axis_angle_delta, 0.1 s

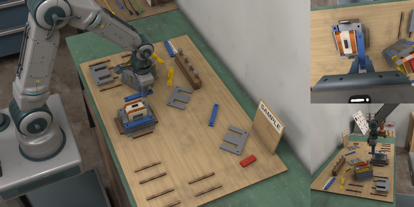R 463 39 119, 0 1 -100, 1 100 1, 18. Base. Camera 143 -849 1138, 25 61 -76, 92 -39 -1

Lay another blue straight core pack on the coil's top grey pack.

position: -0.1 0.0 -1.5; rotation: 0.04 0.79 0.61 0.1; gripper: 0.0
base: 0.0 0.0 0.0
